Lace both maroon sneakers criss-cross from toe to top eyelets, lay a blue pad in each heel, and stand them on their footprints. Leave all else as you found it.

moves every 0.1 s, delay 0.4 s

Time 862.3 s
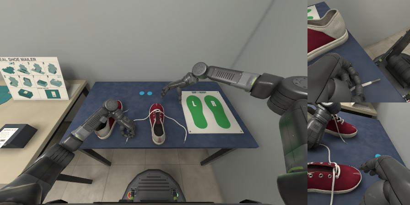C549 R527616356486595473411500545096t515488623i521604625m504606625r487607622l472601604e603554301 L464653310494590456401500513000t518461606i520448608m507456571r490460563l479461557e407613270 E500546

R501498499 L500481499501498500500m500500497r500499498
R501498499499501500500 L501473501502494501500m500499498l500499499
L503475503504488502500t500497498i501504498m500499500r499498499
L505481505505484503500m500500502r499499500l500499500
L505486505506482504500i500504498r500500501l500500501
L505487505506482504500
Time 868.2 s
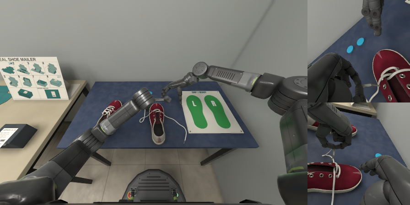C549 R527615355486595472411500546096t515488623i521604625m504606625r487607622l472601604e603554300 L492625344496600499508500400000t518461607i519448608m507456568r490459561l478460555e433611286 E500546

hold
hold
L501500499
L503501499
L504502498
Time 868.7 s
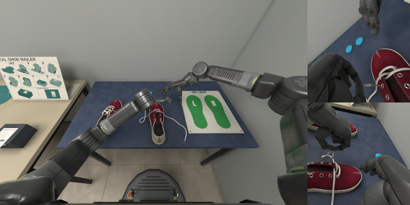C549 R527615355486595472411500546096t515488623i521604625m504606625r487607622l472601604e604554300 L492625343495600499508500400000t518461607i519448608m507456568r490459561l478460555e432610287 E500546

L503502498
L501502498
hold
hold
hold
L497497500
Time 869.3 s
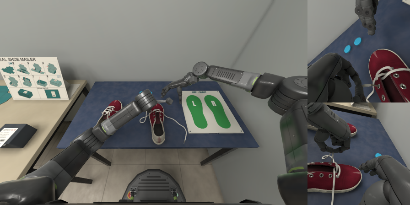C549 R527615355486595472411500546096t515488623i521604625m504606625r487607622l472601604e603554300 L494627343495600499508500400000t518461607i519448608m507456568r490459561l478460555e433611287 E500546

L496495500
L495494501
L496495500
L497497500
hold
hold
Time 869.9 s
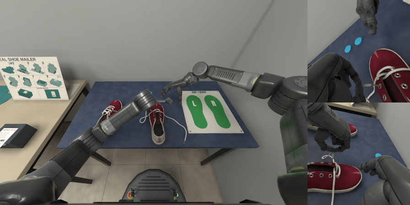C549 R527615355486595472411500546096t515488623i521604625m504606625r487607622l472601604e603554300 L493626343495600499508500400000t518461607i519448608m507456568r490459561l478460555e433611286 E500546

hold
L501501498
L502502497
L503503497
L503503498
L502502498
hold
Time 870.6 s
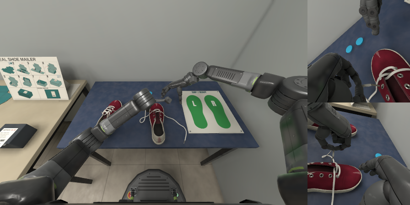C549 R527615355486595472411500546096t515488623i521604625m504606625r487607622l472601604e604554300 L492625344495600500508500400000t518461607i519448608m507456568r490459561l478460555e432611287 E500546

hold
hold
R498499493504497500500 L500499498500496501500
R497501486507495499500 L500499497501493501500
R497502477511492497500 L500499497500493498500e503499501
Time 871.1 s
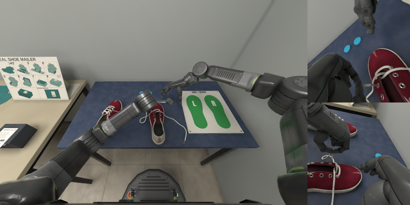C549 R527615355486595472411500546096t515488623i521604625m504606625r487607622l472601604e603554300 L494627343495600500508500400000t518461607i519448608m507456568r490459561l478460555e433611286 E500546

R497502472514490497500 L499501497498495496500
R495502469516489497500e517489486 L498501499497498494500
R495504468516489496500e514489488 L498502500498500494500e494501498
R495504469516489496500e513489488
R495504469516488497500e511491489 L499499499500501499500
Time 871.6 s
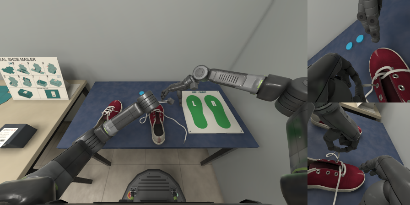C549 R527616349490598482408498538096t515488623i521604625m504606625r487607622l472601604e607553298 L494627342496600499516500401000t518461607i519448608m507456568r490459561l478460555e435612286 E500546

R496504468516488497500 L500499499
R496504468516488496500
R496505468515489496500
R496505469515489496500
R496506469516488497500
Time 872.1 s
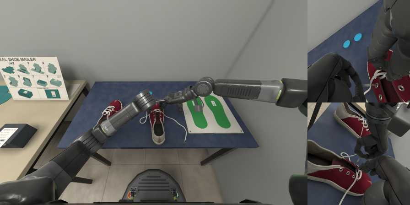C549 R525619335496600509402494518096t515488623i521604625m504606625r487607622l472601604e614548292 L494628342503600497516496401000t518461607i519448608m507456568r490459561l478460555e433612286 E500546

R496509473516489497500
R496520486511492498500
R497530502506496499500
R498531510502498499500
R498526511e492512509
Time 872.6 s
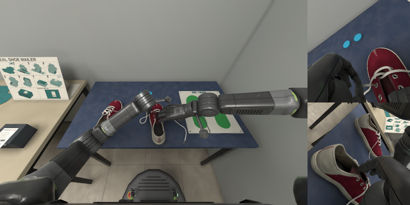C549 R524622321497594535400498497096t515488623i521604625m504606625r487607622l472601604e619547288 L494628343502600497515496401000t518461607i519448608m507456568r490459561l478460555e433612286 E500546

R498520510e492509508
R499518508e494508506 L499499498500500499500
R499511505m499500500 L501500498499500497500
Ri500502499l500502499 L502503498498501495500
Ri500502499l500502499 L501505499497503491500
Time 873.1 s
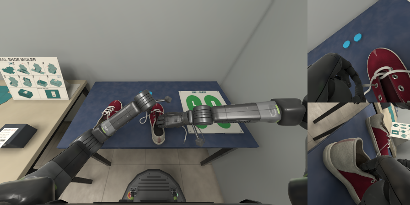C549 R523635322496591542400500491096t515488623i521604625m504606625r487607622l472601604e617556289 L494628342502600497515496401000t518461607i519448608m507456568r490459561l478460555e433612286 E500546

Ri500503499l500503498 L499505500496505487500
Ri501504499 L498504501495507485500
R501500499l500501499 L498504502495508483500
L498504502497511484500
Ri500501500m501500500 L499504502500512485500
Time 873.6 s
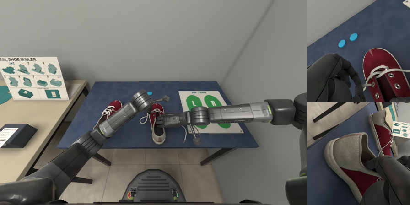C549 R522638325495591542400499491096t515488623i520603625m504606625r487607622l472603603e615558291 L495630342511599493512492401000t518461607i519448608m507456568r490459561l478460555e432613284 E500546

Rl499502499 L500503501502514486500
Ri499500500 L501504501503514488500
Rl499503498 L503502500505513496500
Ri500499500l500501499 L506501499507511505500
L509500497506508512500
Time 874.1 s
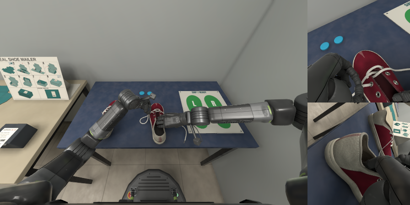C549 R523639325496591542400500491096t515488623i521606624m504606625r487607622l472603603e616559291 L496632343535592484491487401000t518461607i519448608m507456568r490459561l478460555e424616277 E500546

Rl500501500 L509499497503506515500
L506498498500503515500
L503498499498501512500
Rm500499500
L500499499499500502500
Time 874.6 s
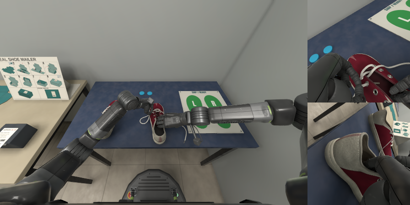C549 R523639325496591542400500491096t515488623i521605624m504607625r487607622l472603603e616559291 L498633343529595485473493404000t518461607i519448608m507456568r490459561l478460555e422616277 E500546

hold
hold
hold
Lt500499499i500500499m500500502r500500501l501500501
Lt500503499i500494499m500501504r500501503l500500502
Rm499499500 Lt500507500i499491499m500501504r500502504
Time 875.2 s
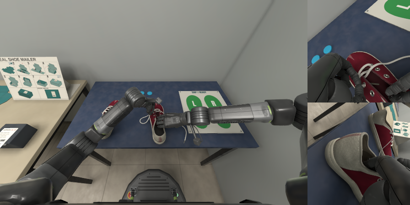C549 R523639325496591542400500491096t515488623i521605624m504606625r487607622l472605602e616559291 L499633343515597482472487405000t518461607i519448608m507456568r490459561l478460555e427613283 E500546

Li499491500m500501504l500500502
Lm499500502r500500502l500500502
L499498499m499499502
L496491501500501500500r500499501
Rm500500501 L492482503500502500500l501501501
L488478506501507500500
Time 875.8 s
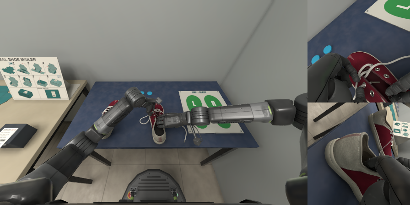C549 R523639325496591542400500491096t515488623i521605624m504606625r487607622l472605602e616558291 L499633343515597482472487405004t518467606i518439607m507457573r490461565l478460557e427613283 E500546

L485480506503512500500
Rm501501500 L483483506504516500500
L483485505504518500500
L483486505504519500500
L483486505504519500500
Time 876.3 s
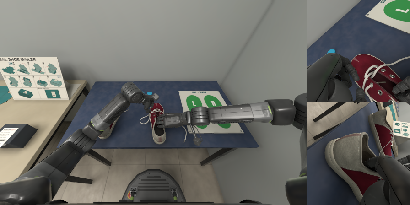C549 R523639325496591542400500491096t515488623i521605624m503606626r487607622l472605602e615558291 L496627344514597482466488407006t518468607i518438608m506456574r490460566l479461559e425610285 E500546

L484485505504519499500
Rm500500499 L484486505504519499500
L484486505504519500500
L484486505504518500500
L485488504504517500500
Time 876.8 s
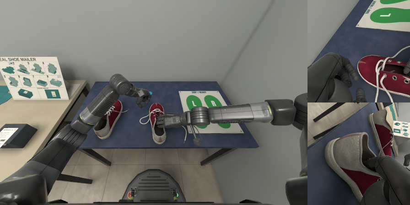C549 R523639325496591542400500491096t515488623i521605624m504607626r487607622l472605602e616559291 L488620347509599486439494421006t518468607i518438608m506456574r490460566l479461559e417604287 E500546

L486489504503515500500
L490491502502512500500
L494494501502508500500
Rm500500501 L497498500
hold
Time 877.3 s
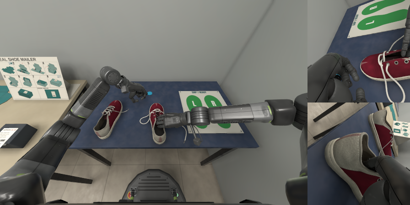C549 R523639324496591542400500491096t515488623i521605624m504607625r487607622l472605602e616559291 L480614350505599490417499444006t518468607i518438608m506456574r490460566l479461559e412599288 E500546

hold
hold
R500494497
R500489495
R500486493
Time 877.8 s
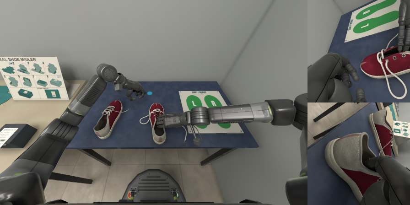C549 R523639324496591542400500491096t515488623i521605624m504607626r487607622l472605602e616559291 L477612351504600492412500452006t518468607i518438608m506456574r490460566l479461559e411597289 E500546

R500486493
R500483492
R500479493
R500469495499502501500
R501462500496505501500
R501468513492509501500
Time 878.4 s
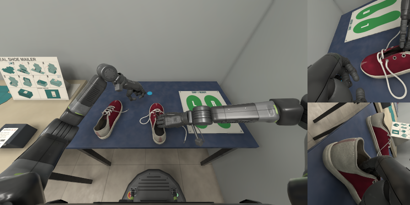C549 R523634322496591542400500491096t515488623i521605624m504607626r487607622l472605602e617556290 L477612351504600492412500452006t518468607i518438608m506456574r490460566l479461559e411597289 E500546

R501481527488512502500
R501491535487513503500e486483512
R502493537487514503500
R502493536487515503500
R502493536486515503500
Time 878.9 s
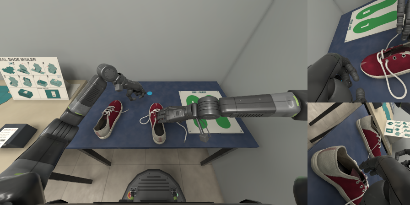C549 R524620323498593537400498498096t515488623i521605624m504607626r487607622l472605602e619547288 L477612351504600492412500452006t518468607i518438608m506456574r490460566l479461559e411597290 E500546

R502493536486514503500
R502493535487514503500
R502495533488513503500
R502495530489512502500
R501495522492509502500e487502510
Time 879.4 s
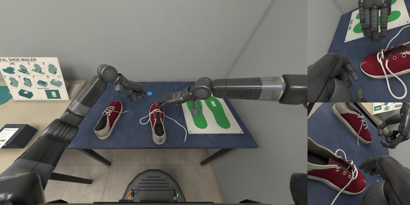C549 R525617340500599515403496523096t515488623i521605624m504607626r487607622l472605602e612543294 L477613351504600492412500452006t518468607i518438608m506456574r490460566l479461559e411597289 E500546

R500496514495506501500
hold
R500498501500501500500
L500498499
hold
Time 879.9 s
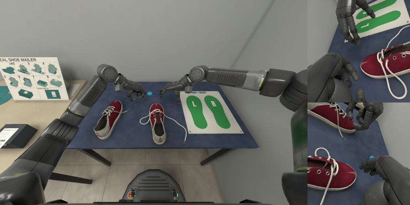C549 R525615355497600494410499543096t515488623i521605624m504607626r487607622l472605602e605546299 L477613351504600492412500452006t518468607i518438608m506456574r490460566l479461559e411597289 E500546

hold
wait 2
Ri499500500m500493500r500498500
Ri497500500m500469495r500480501l501492504
Ri496500500m501446475r501448487l504463506
Ri496500500m502448458r502438457l507439487
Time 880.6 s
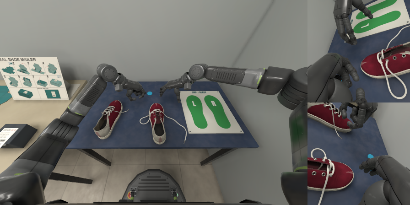C549 R525614357496600493411500545096t515488623i521605624m504607626r487607622l472605602e604546300 L477612351504600492412500452006t518468607i518438608m506456574r490460566l479461559e411597289 E500546

Ri497500500m501469456r502458447l506445458
Rm501490473r502485463l504473453
Rr501498487l501495473
Rm500500496r500500498l500501491
R499499499500501500500t500502501i500497501r500500495l500500497
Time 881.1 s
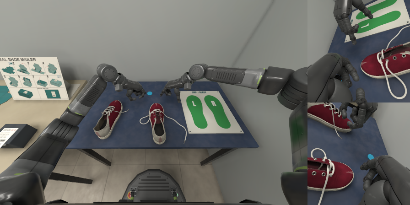C549 R525614357496600493411500545074t515488623i517606624m505548593r489545595l476553601e604546300 L477612351504600492412500452006t518468607i518438608m506456574r490460566l479461559e411597289 E500546

R498500497500504499500t500508501i500492501m500500499
R495502495500508499500t500512501i500489501
R492503492500513498500t500513501i500488500
R489505490501516498500i500487492
R488505489501518497500i500486485
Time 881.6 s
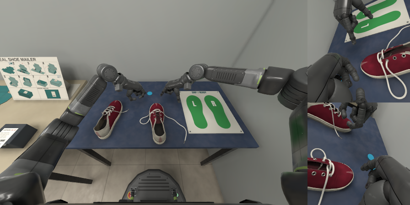C549 R525614357496600493411500546070t515489623i515604624m506544574r490540568l479539561e604546300 L477612351504600492412500452006t518468607i518438608m506456574r490460566l479461559e411597289 E500546

R488506488500519497500t500501497i501488484e486480504
R488505488500519497500t500505493i501490490e488491505
R488506488500520498500t500510486i501490496e491503506
R487505489501520498500t500511484i501490499e489506508
R488507489501520497500t500510488i501488500e486505509
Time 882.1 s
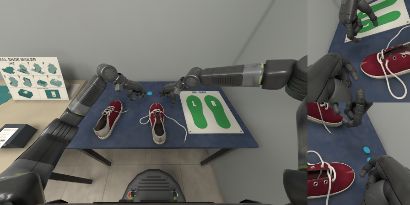C549 R521617353499600494425503566044t515503625i516581614m506544574r490540566l478539560e600537301 L477612351504600492412500452006t518468607i518438608m506456574r490460566l479461559e411597289 E500546

R487504489501520497500t501509494i501495500
R488506488501520497500t501510498i500495500
R487505489501519498500t501511499i500497500
R488506489501519498500
R489507489501519498500
